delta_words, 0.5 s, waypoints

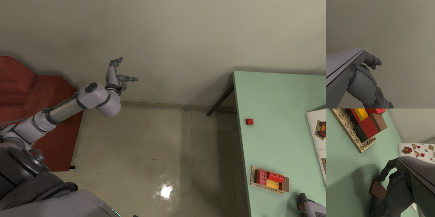R 660 829 -175, 40 92 -1, 20 -8 98, 25, tips 15 19 109, 23 74 110, 5 43 74, -11 40 66, -27 38 59. L -163 585 419, 51 56 66, 65 25 -72, 96, tips 15 12 123, 26 -106 124, 5 -106 125, -16 -106 122, -40 -102 103. Base. Camera 832, 0 93 36, 100 0 0

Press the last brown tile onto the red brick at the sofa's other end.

R down 4 tipaway 0 close 7t500505499i499495500m500500500r500500500l500500500 L right 0t500500500i500500500m500500500l500500500 B500500500
